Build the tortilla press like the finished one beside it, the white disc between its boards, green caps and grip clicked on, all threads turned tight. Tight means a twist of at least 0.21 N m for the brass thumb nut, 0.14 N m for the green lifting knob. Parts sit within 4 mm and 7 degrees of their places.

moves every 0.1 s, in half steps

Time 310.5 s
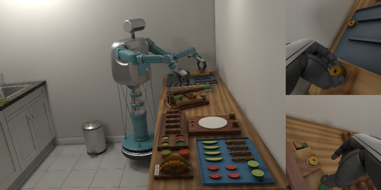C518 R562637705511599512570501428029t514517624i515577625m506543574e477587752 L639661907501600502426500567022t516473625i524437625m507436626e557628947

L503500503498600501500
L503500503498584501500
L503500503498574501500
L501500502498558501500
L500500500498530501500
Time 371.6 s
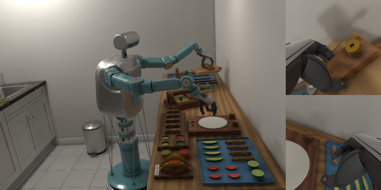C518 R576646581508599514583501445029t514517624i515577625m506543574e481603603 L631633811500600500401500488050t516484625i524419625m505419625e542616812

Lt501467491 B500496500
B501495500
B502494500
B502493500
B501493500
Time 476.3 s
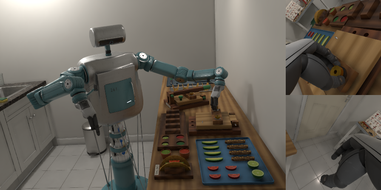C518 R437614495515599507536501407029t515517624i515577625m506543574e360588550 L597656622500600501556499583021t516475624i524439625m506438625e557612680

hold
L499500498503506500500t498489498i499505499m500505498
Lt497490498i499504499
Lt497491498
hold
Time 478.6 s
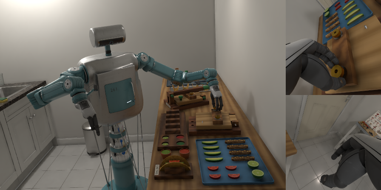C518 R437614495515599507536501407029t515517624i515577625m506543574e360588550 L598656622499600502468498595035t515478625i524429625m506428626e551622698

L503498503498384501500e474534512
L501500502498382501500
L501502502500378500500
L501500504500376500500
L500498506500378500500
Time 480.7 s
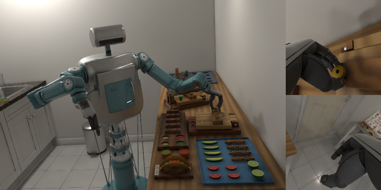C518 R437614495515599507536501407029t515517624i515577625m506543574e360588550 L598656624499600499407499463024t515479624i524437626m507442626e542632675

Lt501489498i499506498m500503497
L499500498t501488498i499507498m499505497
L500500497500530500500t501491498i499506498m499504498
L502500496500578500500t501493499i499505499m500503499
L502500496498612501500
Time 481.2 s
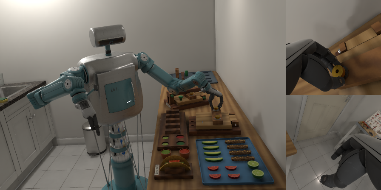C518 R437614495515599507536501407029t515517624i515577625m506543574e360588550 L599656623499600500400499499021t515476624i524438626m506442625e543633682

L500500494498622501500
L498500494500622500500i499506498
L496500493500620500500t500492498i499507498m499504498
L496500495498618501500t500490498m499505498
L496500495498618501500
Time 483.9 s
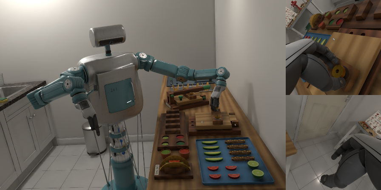C518 R437614495515599507536501407029t515517624i515577625m506543574e360588550 L597656621500600502551498586035t515478624i524429626m506428625e557611678

L503500503500404500500
L503498503500394500500
L500498500498388501500m501500500e467544574
L500498500497386500500e462550544
L501500502497384500500
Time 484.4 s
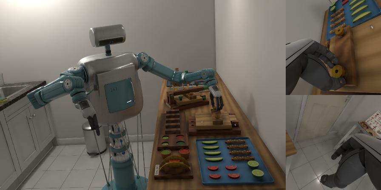C518 R437614495515599507536501407029t515517624i515577625m506543574e360588550 L598656622499600502456498590034t515478624i524429626m507428625e550624699

L501500502498382501500
L501500502500380500500
L500500503500378500500
L500498503500376500500
L500500503502376499500
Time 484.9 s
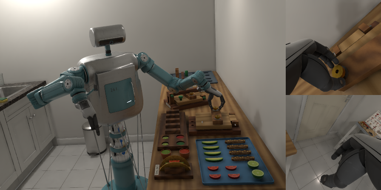C518 R437614495515599507536501407029t515517624i515577625m506543574e360588550 L598656623498600498400498501035t515478624i524429626m507428625e543633688

L497500500503392500500t500499500
L496500498503438500500
hold
hold
L500500500
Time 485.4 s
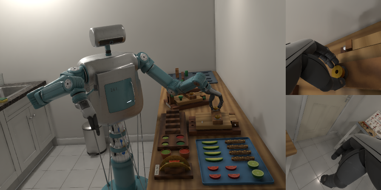C518 R437614495515599507536501407029t515517624i515577625m506543574e360588550 L598656623499600499407499463035t515478624i524429626m507428625e541633675

L500500500500500500500i500505500m500504500
L500500500t501500500i500506500m500505500
Li500506500
Li500506500m500505500
Li500506500m500505500
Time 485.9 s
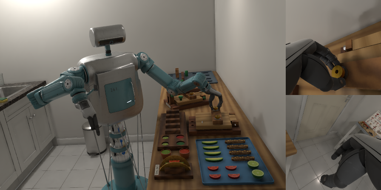C518 R437614495515599507536501407029t515517624i515577625m506543574e360588550 L598656623499600499407499463028t515479624i524436626m507435625e541633675

Li500506500m500505500
Li500506500m500505500
Lt500499500i500501499m500505500
Lm500505500
Lt500497500i499504499m500501500
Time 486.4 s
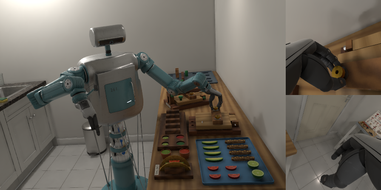C518 R437614495515599507536501407029t515517624i515577625m506543574e360588550 L598656623499600499407499463025t515479625i524439625m507440626e541633675

Lt500492499i499507499m499502499
Lt501488498i499509499m499504498
L499500498500514500500t501486497i499509497m499506497
L500502497500558500500i498509497
L502502496501600502500
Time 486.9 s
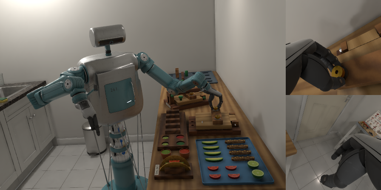C518 R437614495515599507536501407029t515517624i515577625m506543574e360588550 L598656623499600500400499490021t515477624i524440626m506441625e542633679

L500500497500618500500t501489498i498508498m500504498
L500500497498622501500t501488498i498509497
L499500496498622501500
L497502497500620500500
L499500498500618500500
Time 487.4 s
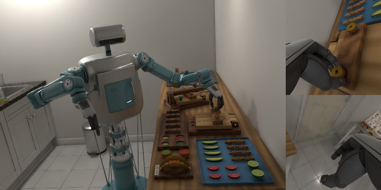C518 R437614495515599507536501407029t515517624i515577625m506543574e360588550 L598656622499600502447498585021t515477625i524440626m506441625e547627699

L499500498498616501500
L500502500498614501500
L498500501500614500500
L498500501500608500500
L498502501500602500500
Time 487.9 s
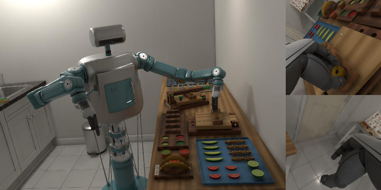C518 R437614495515599507536501407029t515517624i515577625m506543574e360588550 L597656621500600501544499590021t516477625i524440626m506441625e555616687

L498500501500578500500
L498500501503540500500
hold
Lt499492498i499508498m500502499
L501500502500500500500
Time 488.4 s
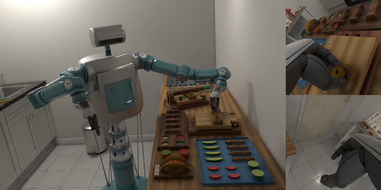C518 R437614495515599507536501407029t515517624i515577625m506543574e360588550 L597656622501600502566498575022t515477625i524440626m506440625e557608675

Lt499491498m500503499
Li498508497
Lt500496499i499504498m500502499
Lt501500500i500499500m500500499
Lt500501500m500499500
L500500500t500502500i500498500m500498500
Lt500502500i500498500m500498500
Lt500503500i500497500m500497500
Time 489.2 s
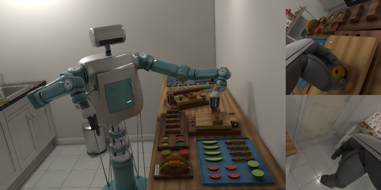C518 R437614495515599507536501407029t515517624i515577625m506543574e360588550 L597656622500600501566499575027t515479624i525437626m506438625e557608675

Lt500504500i499491499m500491500
Lt500502500i499491499
Lt500499500i499494499
Lt500496500m500497500
L502500499500478500500
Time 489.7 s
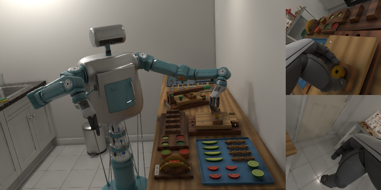C518 R437614495515599507536501407029t515517624i515577625m506543574e360588550 L597656621500600501565499576036t515479624i524429625m506429625e557608675

L503502500500440500500
L504502502500412500500
L504500502500396500500
L503498500498388501500e470544585
L503498500497386500500
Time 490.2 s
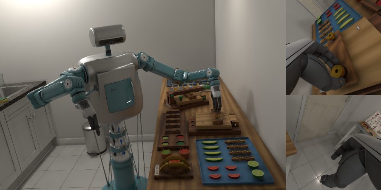C518 R437614495515599507536501407029t515517624i515577625m506543574e360588550 L598656622499600502483498599034t515478624i524429625m506428625e552620696

L501498502497386500500
L501500502498384501500
L501500502498380501500e475540471
L501500502500378500500
L501500502500378500500
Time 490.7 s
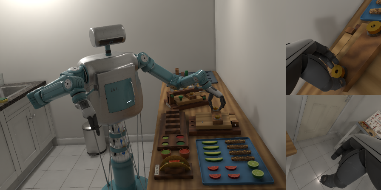C518 R437614495515599507536501407029t515517624i515577625m506543574e360588550 L598656623498600500405498532035t515478624i524429625m506428625e546629695

L500500503502378499500
L498500504502380499500
L497498500502418499500
L499498498503464500500
L500500500t501498500
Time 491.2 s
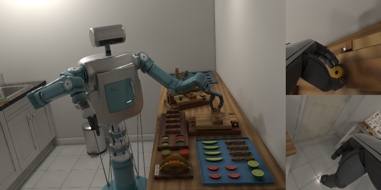C518 R437614495515599507536501407029t515517624i515577625m506543574e360588550 L598656623499600499407499462035t515479625i524429625m506428625e542632675

hold
hold
hold
Li500504500m500504500
Lt500499500i500505500m500505500
hold
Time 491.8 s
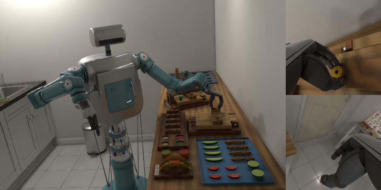C518 R437614495515599507536501407029t515517624i515577625m506543574e360588550 L598656623499600499407499463031t515478625i524432625m506432625e542632675

Li500505500m500505500
Li500505500m500505500
Li500505500m500505500
Li500505500m500505500
Li500505500m500505500
Lt500497500i500501500m500501500
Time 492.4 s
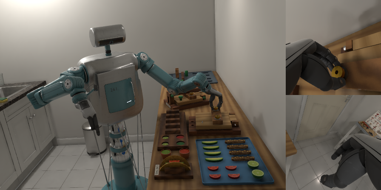C518 R437614495515599507536501407029t515517624i515577625m506543574e360588550 L598656623499600499407499463024t515479625i524439626m506439626e542632675

Lt501492499i500501499m500501499
Lt501488497i499503498m500503498
Lt501485497i499505498m500505498
L500500500500518500500t501487497i499506498
L502500499498564501500t501487497i499507498m500506497
L503502497498604501500e516494597
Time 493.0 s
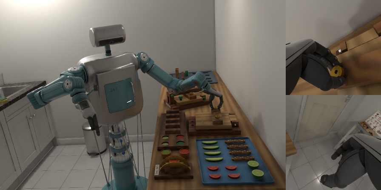C518 R437614495515599507536501407029t515517624i515577625m506543574e360588550 L598656623498600500400498492022t516476624i524439625m507439625e543632680

L503500497500620500500t500487497
L500500497500622500500
L499500496498622501500
L499500496498620501500
L499500498497618500500
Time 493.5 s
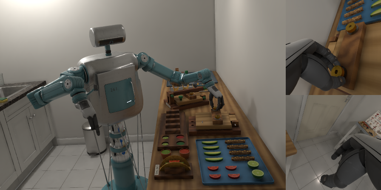C518 R437614495515599507536501407029t515517624i515577625m506543574e360588550 L598656622499600502448497585022t516476624i524439625m507439625e549625700

L499500498497616500500
L499500498498616501500
L499500498500614500500
L497500500500608500500
L497500500500602500500
